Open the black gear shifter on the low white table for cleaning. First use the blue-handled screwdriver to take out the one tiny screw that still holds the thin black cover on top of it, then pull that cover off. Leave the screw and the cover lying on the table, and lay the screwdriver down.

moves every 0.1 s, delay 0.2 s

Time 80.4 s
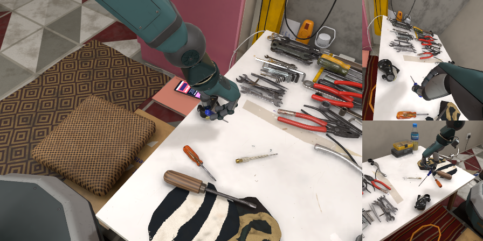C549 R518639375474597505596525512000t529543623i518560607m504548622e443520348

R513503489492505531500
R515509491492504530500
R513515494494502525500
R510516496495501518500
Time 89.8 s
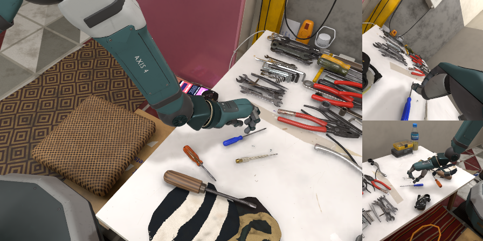C549 R539659379541591511587458527000t533545621i518560608m504550623e459544352

R494507497
R500503500500500499500
hold
R500501500
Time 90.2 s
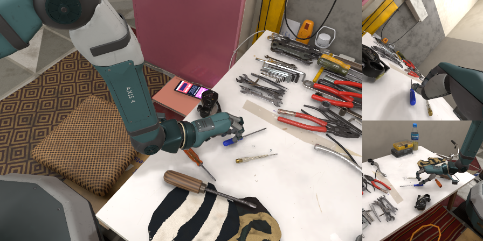C549 R533663376557580518578440519000t533545621i518560608m504550623e462552352

Rt499502500
Rt506502499
R500500500t506501499
Rt506500499
Rt505500499
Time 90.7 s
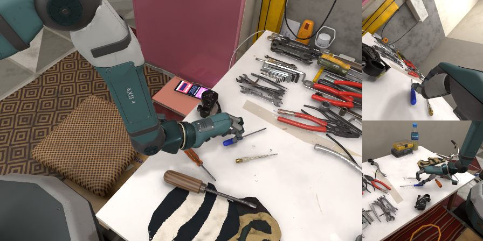C549 R533663376558580518577440520000t536547621i518560608m504550623e462553352

Rt504500499
hold
hold
hold
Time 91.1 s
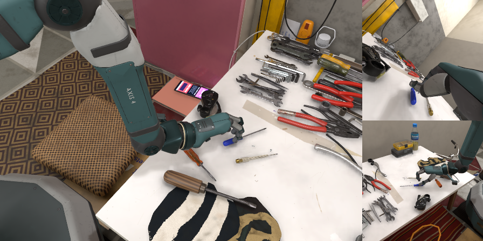C549 R533663376558580518577440520000t543547619i518560608m504550623e462553352

hold
R500506500501500498500
R499511500501500497500
R499513500501500497500
R499509500
R499507499501500498500
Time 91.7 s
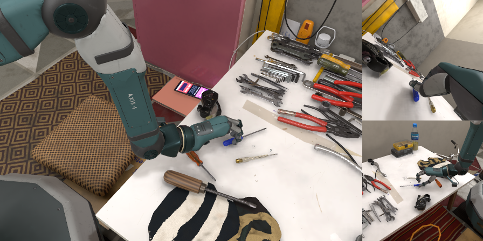C549 R533666376560578518576438519000t543547619i518560608m504550623e463556352

R499506499500500498500
R500504500
hold
hold
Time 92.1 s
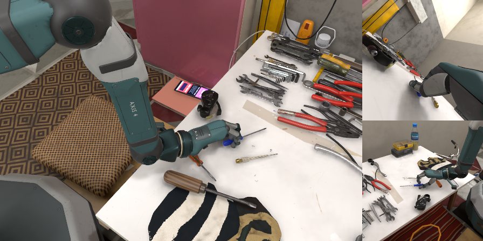C549 R533669376562576519574435519000t543547619i518560608m504550622e464560352

Rt494500501
hold
Rt494500501
Rt494500501
Rt494500501
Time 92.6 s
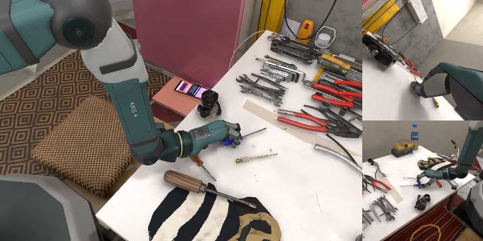C549 R533669376562576519574435519000t539547620i518560608m504550623e464561352

Rt494500501
Rt494500500
Rt494499501
Rt495498501
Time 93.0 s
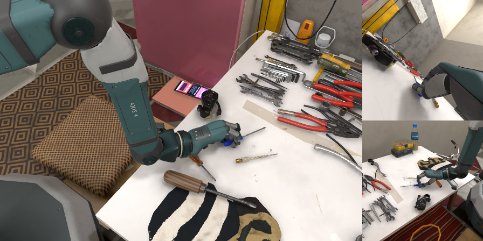C549 R533669376562576519574435519000t531548621i518560608m504550623e464561352

Rt497498501
Rt499497501
Rt500497501
R500499500502500500500
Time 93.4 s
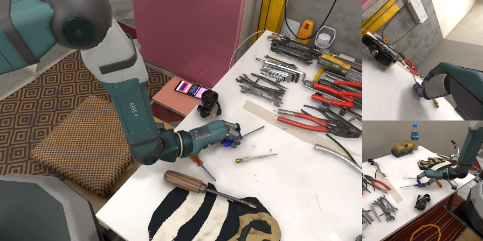C549 R533669376562576519574435519000t529547621i518560608m504550623e464561352

R501489502507502504500
R502478504513504508500t498501500
R502477505521506510500t499503499
R502485505526508511500t500504499
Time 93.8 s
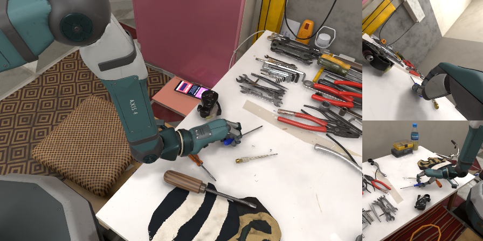C549 R533666377559577523577437513000t530545622i518560608m504550623e464559352

R502491505528509512500t501504499
R502494505528509512500
R502496505528509512500t500500501
R501498505528510512500
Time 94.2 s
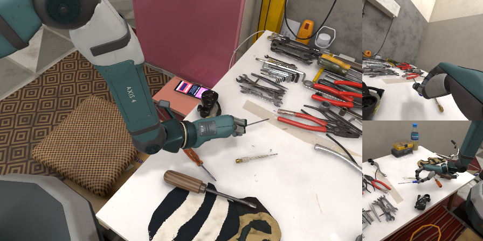C549 R534661379552574543585449487000t531548621i518560608m504550623e462552352

R500499505528510512500
R501500505528510512500
R501501505527511513500
R500502505527511514500
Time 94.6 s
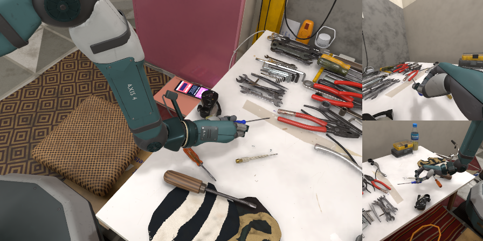C549 R534659383547558566587479456000t532548622i518560608m504550623e462552352

R500502504527511514500
R500502504527512513500
R500501505526512514500
R499502505526512514500
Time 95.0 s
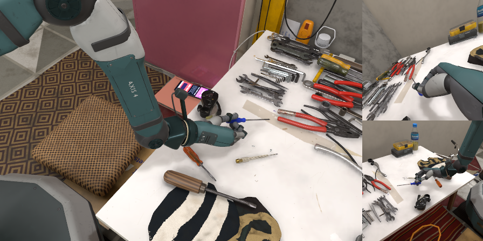C549 R534659385550538578579517441000t532548622i518560608m504550623e461552354

R498502505525513514500
R498502505523512514500
R499500503515508509500
R500500501
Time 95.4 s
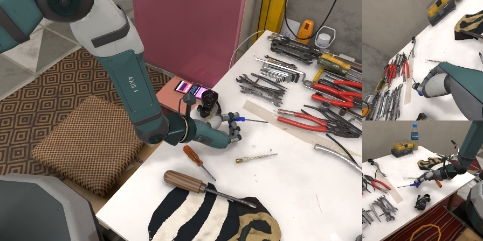C549 R534659388558519579561554442000t532548622i518560608m504550623e461552356

R500500500501501501500
hold
hold
R500502500
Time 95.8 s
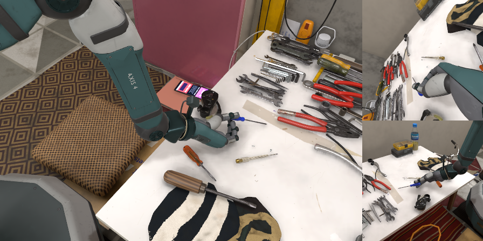C549 R534659388561515578555563445000t532548622i518560608m504550623e460551357

R500504500
hold
Rt499500500
hold
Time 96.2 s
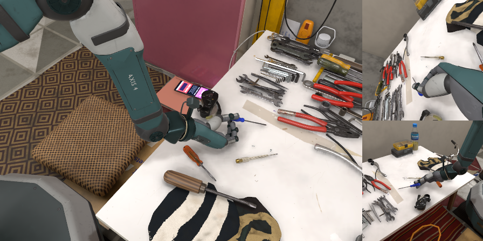C549 R534660388561515578555563445000t532548622i518560608m504550623e460552357

hold
Rt500498499
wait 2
Rt500496501
Rt500495501
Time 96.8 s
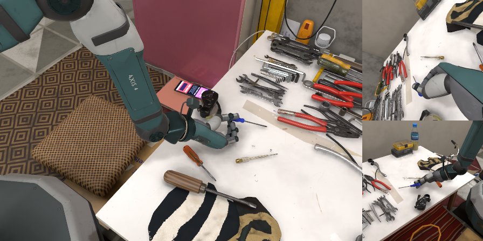C549 R534660388561515578555562445000t532547621i518560608m504550623e460552357

Rt500495502
Rt500499501
Rt501502500
hold
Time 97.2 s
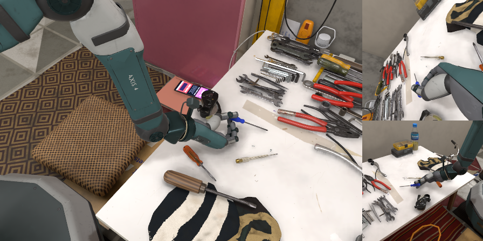C549 R534660388561515578555562445000t532543622i518560608m504550623e460552357

hold
Rt500501500
Rt500501500
hold
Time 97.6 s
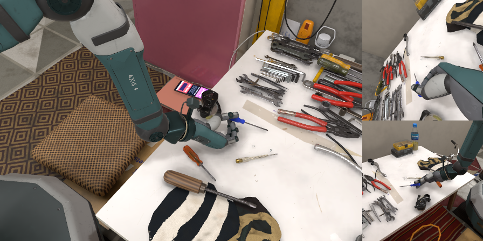C549 R534660388561515578555562445000t533544622i518560608m504550623e460552357

Rt504500499
hold
hold
hold
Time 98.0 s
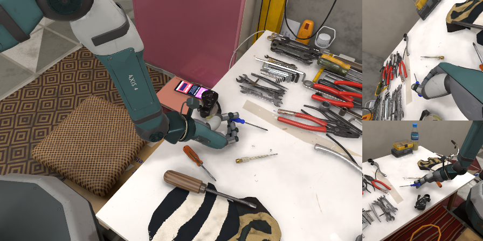C549 R534660388561515578555562445000t533545622i518560608m504550623e460552357

hold
hold
R500500497
R500500494
R500500493499501500500
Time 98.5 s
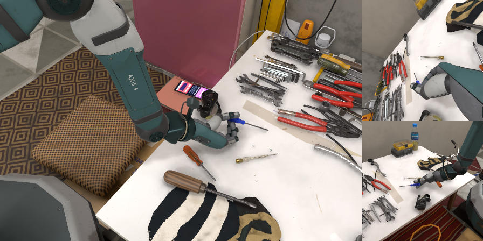C549 R534660388561515578555562445000t537545621i518560608m504550623e460552357

R500500493
R501500492499501500500
R501500492
R501500493500501500500
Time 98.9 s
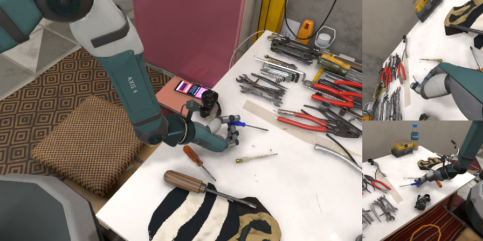C549 R534660385562516577554562443000t537545621i518560608m504550623e461552355

R501500494500501500500
R501500495
hold
hold
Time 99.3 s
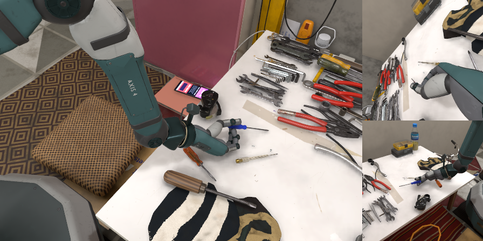C549 R534660382563516576553562442000t537545621i518560608m504550623e461552354

R500500500
R500500500500500501500
R500500500499500503500
R500499500498500505500
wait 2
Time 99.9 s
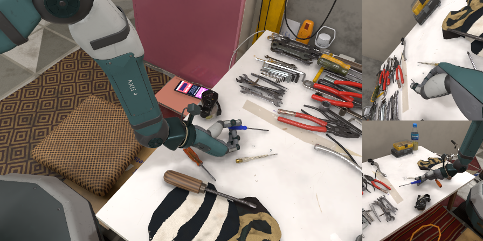C549 R534660382563518575552562442000t537545621i518560608m504550623e461551354

R500500500500500501500
hold
hold
Rt492501501
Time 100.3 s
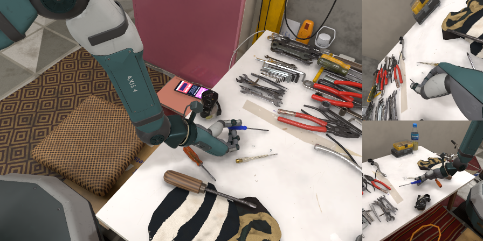C549 R534660382562521575550563441000t537545621i518560608m504550623e460549353

hold
Rt492501501
Rt492501500
Rt492501500
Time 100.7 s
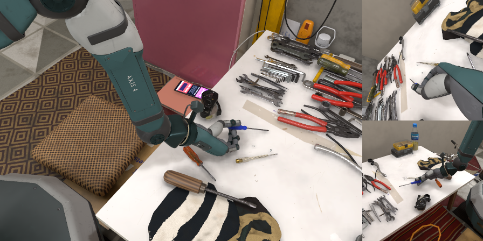C549 R534660382562521575550563441000t531545622i518560608m504550623e460549353

Rt492501500
Rt492502499
Rt492503499
hold
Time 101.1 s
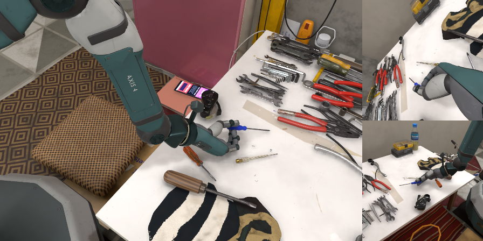C549 R534660382562521575550563441000t527545622i518560608m504551623e460549353

hold
R500485503501501504500
R499470506501502509500
R498463511502503513500
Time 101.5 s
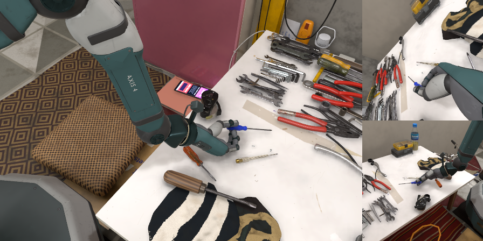C549 R534660382562521575550563441000t525544623i518561608m504552624e460549353

R497466515503504516500
R494468519504505519500
R493469522504507520500
R492471525504508520500
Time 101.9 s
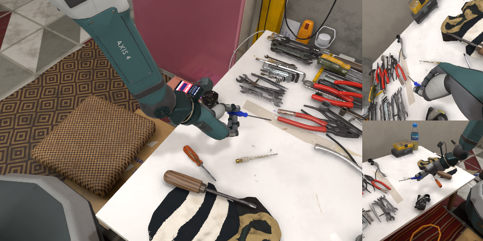C549 R534648386561529574536573442000t525544623i518561608m503553624e453534353

R491473527503508521500
R491477529501509521500
R491480530499509521500
R492484531497508521500
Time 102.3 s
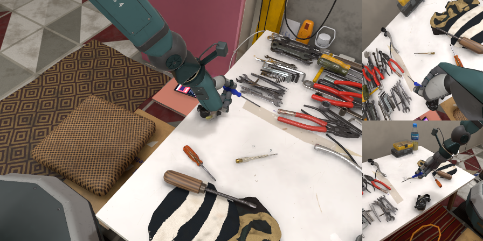C549 R530636395559542569506583444000t525544623i518561608m503553624e443523355

R492488533495507521500
R492493534493507521500
R492497534491506520500
R492501532491505517500
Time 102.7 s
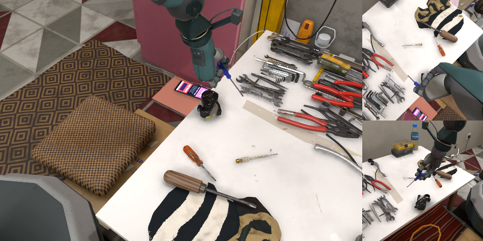C549 R527630407551561560475578443000t524544623i518561608m503553624e441524360

R492505528492505514500
R493506521494504509500
R495506514496503505500
R496507508498503503500
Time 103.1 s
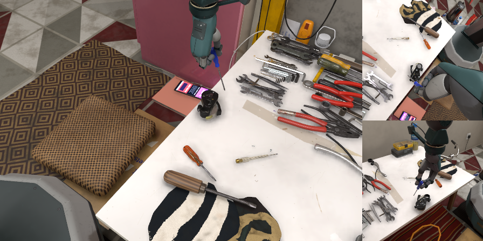C549 R523630420538579548451561438000t524543623i518561608m503553624e446536370

R498507505499503501500
R499505503
R500501501500500500500
hold
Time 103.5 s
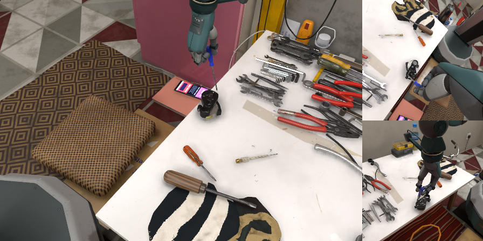C549 R521633424536583543445556438000t524543623i518561608m503553624e447542374

hold
R509495489502499498500
R518491478504497495500
R519493471507495490500
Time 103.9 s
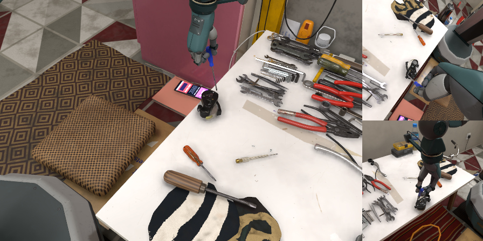C549 R521633424536583543445556438000t524543623i518561608m503553624e447543374

R513499470508493486500
R507503471508491483500
R504506472508491481500
R503510472506490480500
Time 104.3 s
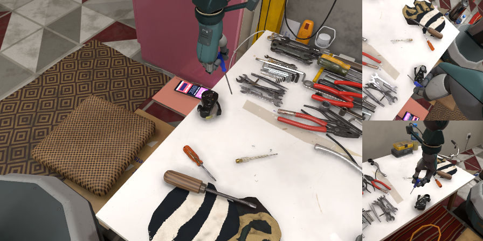C549 R528631414543574552458567439000t523543623i518561608m503553624e446533366

R505512472504490480500
R507517470502489481500
R509522469499489481500
R509526470497489482500
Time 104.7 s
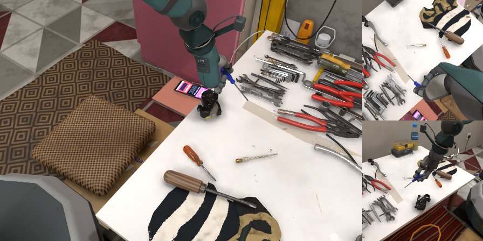C549 R530634403553555565488580442000t523543623i518561608m503553624e443525359

R508528472496491483500
R507531476496492483500
R507533480496493484500
R505530485497495487500
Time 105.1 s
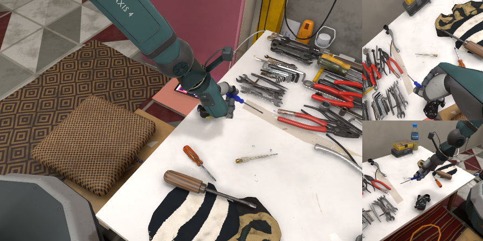C549 R533644392555543572518578440000t523543623i518561608m503553624e448529354

R502525490498497490500
R501520494499498493500
R501515496500499496500
R500508498500500498500
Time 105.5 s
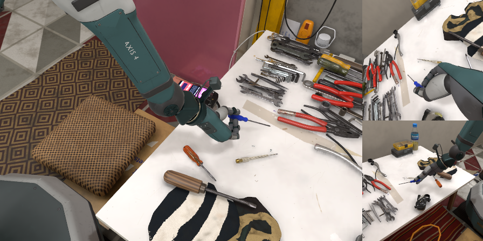C549 R535655386556536574537569438000t523543623i518561608m503553624e456539354

R500503499
hold
hold
Rt502507498
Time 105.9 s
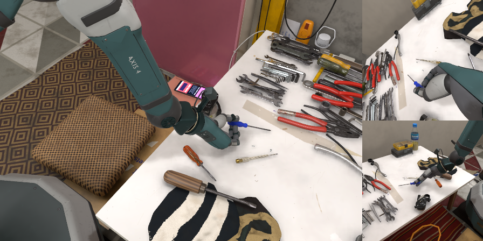C549 R535659385557534575540568438000t523543623i518561608m503553624e458543354

Rt501511496
Rt502512495
Rt501512495
Rt501512495
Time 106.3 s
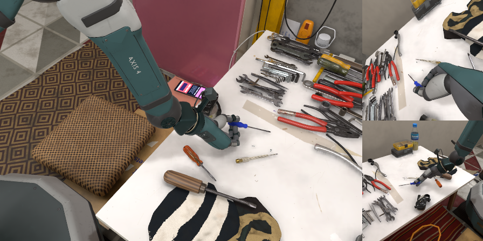C549 R535659385557534575540568438000t525544623i518562608m503553624e458543354

Rt501512494
Rt501511495m500498499
hold
hold
